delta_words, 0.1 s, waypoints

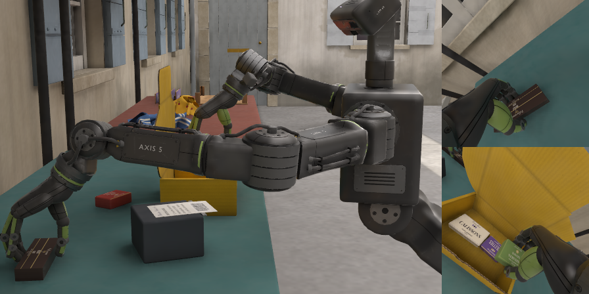R -27 271 1486, 0 100 0, -100 0 -9, 46, tips 15 14 125, 21 74 126, 4 74 125, -13 74 122, -28 90 109. L -319 366 1006, 0 100 0, 100 0 7, 49, tips 15 -14 124, 21 -79 126, 4 -78 125, -13 -78 122, -27 -86 110. Base. Camera 390, 0 18 98, 100 1 0

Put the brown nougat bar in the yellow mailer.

R left 15 up 2 near 54 tipaway 0 close 15t500512499i500492499m500497500r500498499l500500500 L up 1 away 1 tipaway 0 close 7t500496500i500505500m500502500r500505500l499495499 B500500500
